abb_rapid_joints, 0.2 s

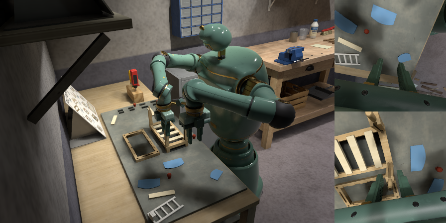R joints 125 -11 -109 68 -90 93 -135, 501 111 133, 0 0 -100, 1 100 0, 30. L joints 128 64 -96 114 -118 124 -83, 462 309 198, 1 0 -100, -100 0 -1, 32. Torso joints 211. Base. Camera 852 991 763, -33 -81 -48, -91 41 -7
T_ROB_R: MoveAbsJ [125.1,-11.3,-108.7,67.9,-89.6,93.5,-135.0], vmax, fine, tool0;
T_ROB_R: g_MoveTo 30.1;
T_ROB_L: MoveAbsJ [127.6,63.9,-95.8,113.7,-117.8,123.7,-82.7], vmax, fine, tool0;
T_ROB_L: g_MoveTo 32.1;
Set_torso [211.0];
Set_base [0.0,0.0,0.0];

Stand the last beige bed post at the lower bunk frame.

T_ROB_R: MoveAbsJ [128.1,-10.8,-107.6,67.4,-88.5,96.4,-137.1], vmax, fine, tool0;
Set_base [-0.1,0.0,0.0];
